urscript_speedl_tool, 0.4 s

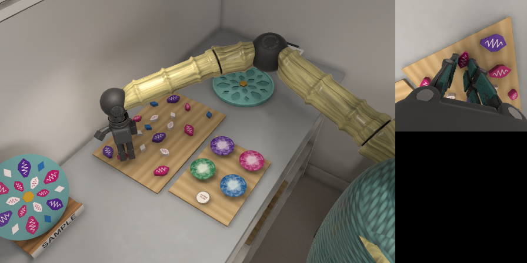R -244 964 787, 1 100 -1, -25 1 97, 22. Base. Camera 1823, 0 74 68, 100 0 0

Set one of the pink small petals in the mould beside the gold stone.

speedl(in_tool([-0.067, 0.035, -0.078, 0.00, 0.00, -0.08]), a=5)
rq_move(254)
set_base([0.000, 0.000, 0.000])
